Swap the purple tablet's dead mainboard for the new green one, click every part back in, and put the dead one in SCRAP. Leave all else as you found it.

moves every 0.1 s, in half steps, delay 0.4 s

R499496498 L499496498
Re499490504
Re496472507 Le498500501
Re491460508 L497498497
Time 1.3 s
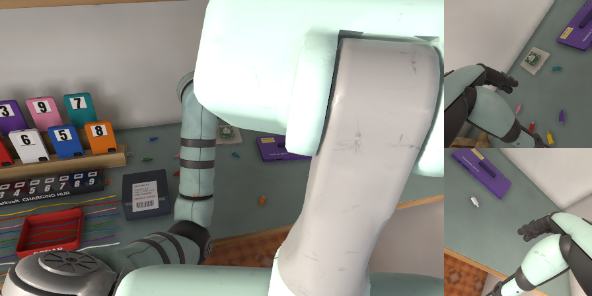C539 R605627384500600500503500600081t513490603i518589604m503590605e654574305 L498615406500600500497500400080t513510603i518411604m503410605e489628339

Re491462508
Re491468508
Re491470508
Re488470511
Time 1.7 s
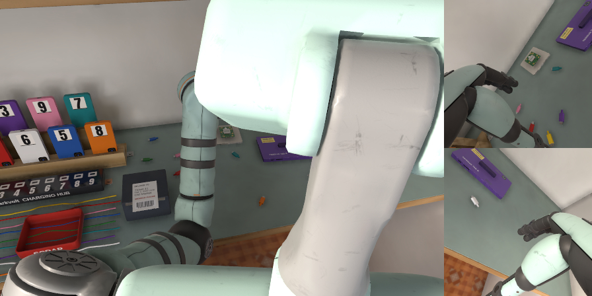C539 R605628384500600500503500600081t513490603i518589604m503590605e653568306 L498614406500600500497500400080t513510603i518411604m503410605e490628339

Re489468509
Re489472509
Re489472509
Re486470513
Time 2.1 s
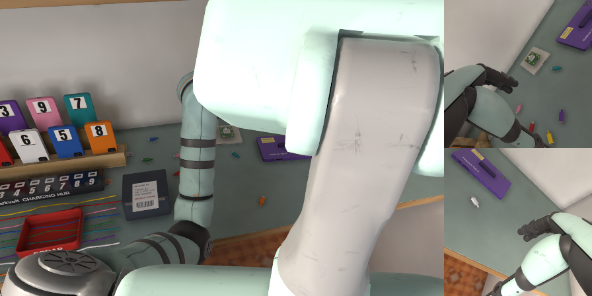C539 R605627384500600500503500600081t513490603i518589604m503590605e651561307 L498615406500600500497500400080t513510603i518411604m503410605e489628339

Re484466514
Re481464515
R497498497e479462517
Re474458519
